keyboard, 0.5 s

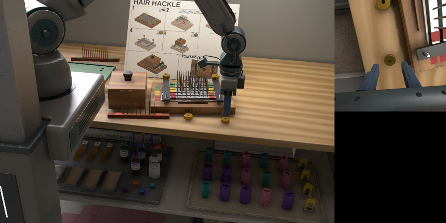R 200 662 1195, 0 100 0, 17 0 99, 44. Base. Camera 716, 1 49 87, 100 -2 0

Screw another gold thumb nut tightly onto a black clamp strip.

> a1 f35 s1
